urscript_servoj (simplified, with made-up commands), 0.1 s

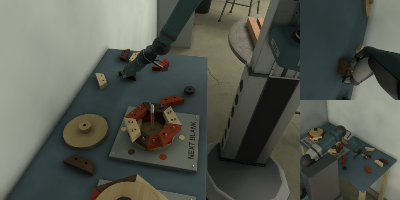R joints 92 64 89 -22 -64, 9 -670 18, -56 -40 -73, 69 -71 -14, 25, tips 15 18 124, 15 73 126, 7 44 74. Torso joints 759. Base. Camera 848 -402 631, -73 -15 -66, -19 98 -1
servoj([1.6114, 1.1243, 1.5502, -0.3808, -1.1191])
rq_move(187)
set_thumb([0.015, 0.018, 0.124])
set_index([0.015, 0.073, 0.126])
set_middle([0.007, 0.044, 0.074])
set_torso([0.759])
set_base([0.000, 0.000, 0.0000])

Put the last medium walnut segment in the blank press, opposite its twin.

servoj([1.6156, 1.1212, 1.5096, -0.2805, -1.0462])
rq_move(230)
set_thumb([0.016, 0.021, 0.124])
set_index([0.016, 0.069, 0.125])
set_middle([0.007, 0.044, 0.071])
set_base([0.000, 0.000, -0.0002])
